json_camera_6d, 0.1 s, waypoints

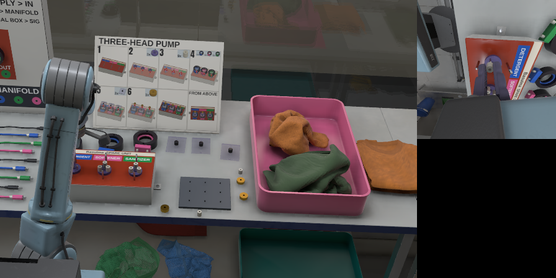R -391 52 1622, -26 80 55, -25 -60 76, 11. Camera 1177, 5 -79 -61
{"arm": {"position": [-0.391, 0.052, 1.622], "rotation": [-0.933, -0.058, -0.354, -0.250, -0.603, 0.758], "gripper": 0.011}}

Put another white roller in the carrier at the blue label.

{"arm": {"position": [-0.391, 0.053, 1.623], "rotation": [-0.933, -0.058, -0.354, -0.250, -0.603, 0.758], "gripper": 0.000}}
